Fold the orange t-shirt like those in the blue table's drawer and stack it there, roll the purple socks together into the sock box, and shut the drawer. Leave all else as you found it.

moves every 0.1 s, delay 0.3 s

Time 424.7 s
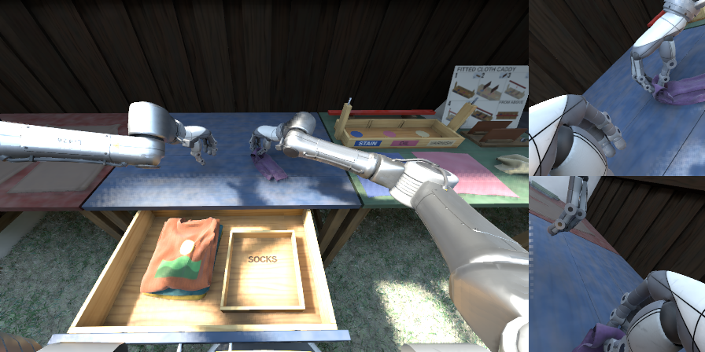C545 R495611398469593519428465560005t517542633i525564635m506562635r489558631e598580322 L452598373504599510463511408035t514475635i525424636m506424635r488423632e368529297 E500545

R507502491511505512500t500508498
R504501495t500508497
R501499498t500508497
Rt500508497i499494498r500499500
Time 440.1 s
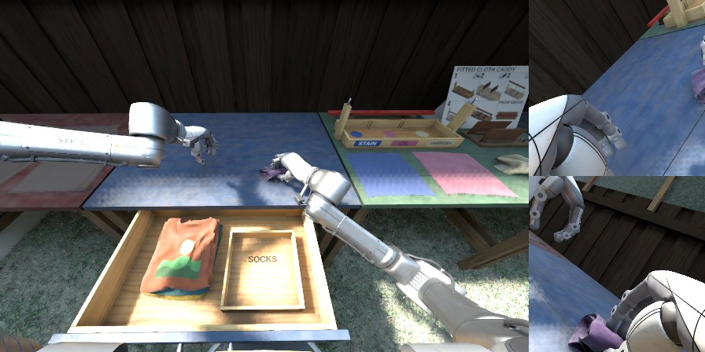C545 R515615372464581547458441569025t515530635i525571636m506571636r489572631e605626280 L452598374504599510464511407035t514475635i525424636m506424635r488423632e368529297 E500545

R501497498491499494500i500507500
R501497498491499494500r500504500
R501497498491499494500
R501497498491499494500m500501500
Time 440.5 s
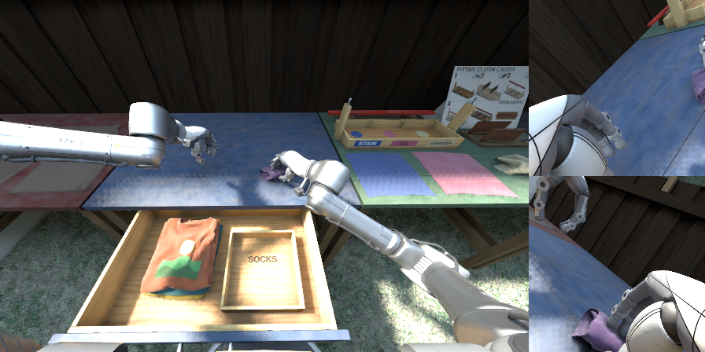C545 R515615371471589536453454575030t515528634i525573636m506574636r489574631e607620288 L452598373504599510463511407035t514475635i525424636m506424635r488423632e368529297 E500545

R501496498491500494500t499497500i500503500m500504500r500503500e501479520
R501495499491500494500
R501495499491499493500
R500495499491499493500
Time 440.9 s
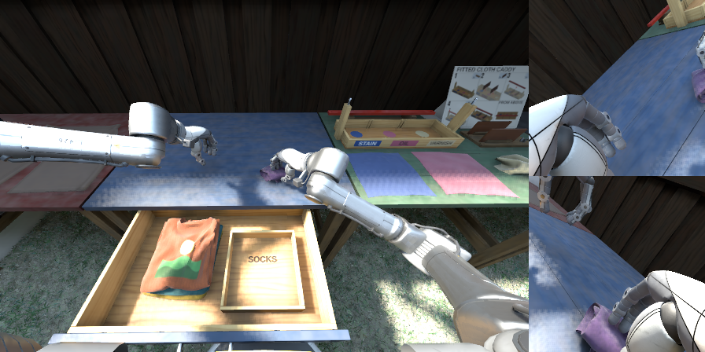C545 R516615370478595524449468580038t514524634i525578636m506577636r488578632e608612295 L452598373504599510464511407035t514475635i525424636m506424635r488423632e368529297 E500545

R499492501491500494500
R498489503492500496500
R498487504493499496500
R497488504494499496500
